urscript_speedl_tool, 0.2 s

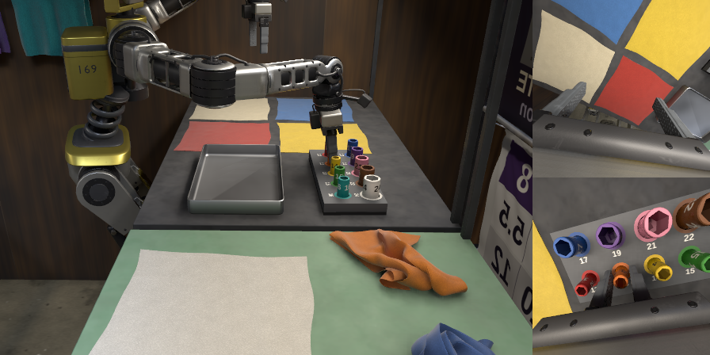R 165 457 1119, 14 99 0, 2 0 -100, 27. L -21 264 1487, 0 100 0, 27 0 -96, 110. Base. Camera 507, 1 42 91, 100 -1 0

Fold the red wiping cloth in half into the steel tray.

speedl(in_tool([0.002, 0.000, -0.017, 0.00, 0.00, 0.00]), a=5) # right
rq_move(174) # right
speedl(in_tool([0.000, 0.000, 0.000, 0.00, 0.00, 0.00]), a=5) # left
rq_move(0) # left
set_base([0.000, 0.000, 0.00])
